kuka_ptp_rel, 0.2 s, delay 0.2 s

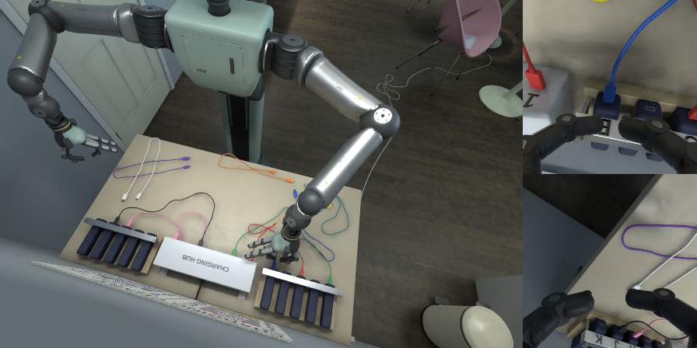R joints 104 84 -110 110 -70 3 -14, 466 -435 138, 19 16 -97, -65 76 0, 26, tips 0 -23 129, 23 101 130, 0 21 130, -23 103 129. L joints 95 61 -117 97 -43 -11 38, 626 366 80, 44 -7 -90, -6 99 -11, 12, tips 0 16 130, 23 -103 128, 0 -13 131, -23 -108 124. Torso joints 770. Base. Camera 768 306 966, -46 -8 -89, -26 96 5

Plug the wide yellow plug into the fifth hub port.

R: PTP_REL {A1 0.21, A2 -0.08, A3 0.15, A4 -0.10, A5 -0.34, A6 0.20, A7 0.04}
R: GRIP(25.3)
L: PTP_REL {A1 1.09, A2 1.32, A3 -0.41, A4 4.94, A5 -8.57, A6 -5.61, A7 20.42}
L: GRIP(25.9)
L: SET_thumb({thumb_x 0.0, thumb_y -0.6, thumb_z -1.0})
L: SET_index({index_x 0.0, index_y 1.0, index_z 0.9})
SET_torso({t1 -2.4})
